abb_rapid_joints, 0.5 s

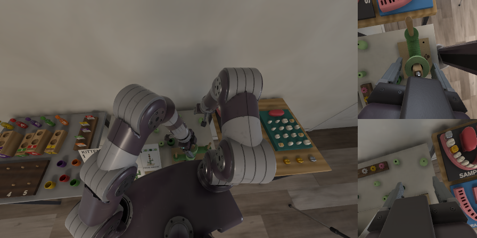R joints 21 -8 65 97 77 -1 -78, 410 -324 288, 40 -16 -90, -35 -94 1, 78. L joints -55 44 -1 118 -116 -23 49, 229 -184 265, -20 -32 -92, -81 58 -3, 77. Torso joints 802. Base. Head -20 57. Camera 7 -26 945, 51 -19 -84, -34 -94 0
T_ROB_R: MoveAbsJ [20.7,-7.9,65.0,97.4,77.3,-0.6,-77.9], vmax, fine, tool0;
T_ROB_R: g_MoveTo 78.2;
T_ROB_L: MoveAbsJ [-54.6,43.6,-1.4,117.8,-116.4,-23.0,48.9], vmax, fine, tool0;
T_ROB_L: g_MoveTo 76.9;
Set_torso [802.0];
Set_base [0.0,0.0,0.0];
Set_head [-20.1,56.7];

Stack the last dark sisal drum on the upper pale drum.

T_ROB_R: MoveAbsJ [20.6,-5.3,65.0,96.2,74.1,2.1,-80.4], vmax, fine, tool0;
T_ROB_L: MoveAbsJ [-52.2,39.1,-2.9,121.2,-122.2,-24.7,54.3], vmax, fine, tool0;
T_ROB_L: g_MoveTo 77.7;
Set_base [0.0,-0.1,0.0];
